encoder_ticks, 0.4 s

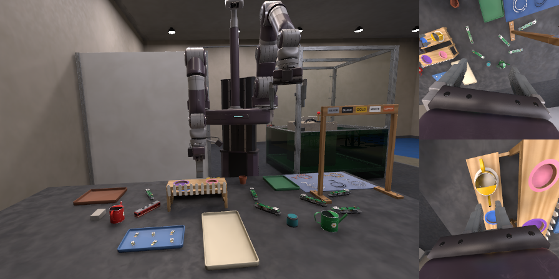R joints -25 53 20 100 0 8 88, 386 -39 96, -1 0 -100, 90 44 -1, 28. L joints 22 9 5 125 0 42 -22, 341 302 373, 0 0 -100, 0 100 0, 94. Torso joints 850. Base. Camera 1123 322 352, -91 -38 -13, -38 92 -3
1768,2649,2272,3183,2053,2138,3050,28,2298,2148,2103,3467,2048,2522,1798,94,850,0,0,2048

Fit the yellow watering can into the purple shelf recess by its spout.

1765,2706,2276,3138,2064,2127,3047,28,2298,2148,2103,3467,2048,2522,1798,94,850,0,0,2048
